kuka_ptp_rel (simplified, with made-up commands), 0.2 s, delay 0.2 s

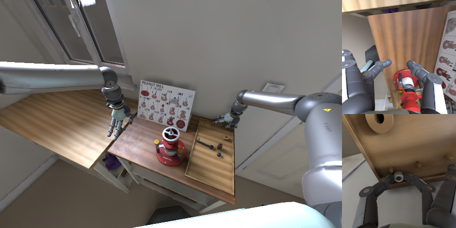R joints 90 49 -124 65 -54 7 58, 611 -493 26, 12 -8 -99, 60 80 1, 19, tips 0 -19 144, 23 101 131, 0 17 146, -23 100 131. L joints 113 27 -125 91 -65 19 -66, 582 187 185, 0 0 -100, 79 -62 0, 34, tips 0 27 145, 23 -101 131, 0 -25 147, -23 -101 130. Torso joints 830. Base. Camera 137 -12 699, 70 -9 -71, -13 -99 0

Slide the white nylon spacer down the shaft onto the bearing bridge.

R: GRIP(3.1)
R: SET_thumb({thumb_x 0.0, thumb_y -2.3, thumb_z 1.0})
R: SET_index({index_x 0.0, index_y -4.9, index_z 3.1})
R: SET_middle({middle_x 0.0, middle_y 4.3, middle_z 1.9})
R: SET_ring({ring_x 0.0, ring_y -4.4, ring_z 3.0})
L: GRIP(33.6)
